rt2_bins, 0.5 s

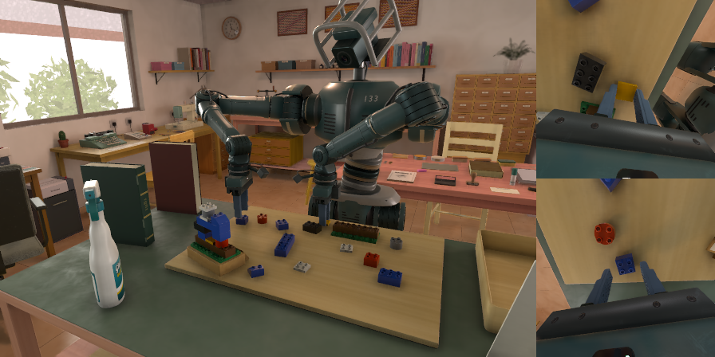R 370 -271 57, 0 0 -100, 98 20 0, 50. L 273 -30 29, -1 0 -100, -100 -6 1, 31. Base. Camera 1236 281 474, -85 -44 -29, -46 89 -3

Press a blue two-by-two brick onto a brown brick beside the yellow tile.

0 128 128 128 128 128 128 140 141 166 168 130 128 121 255 128 128 128
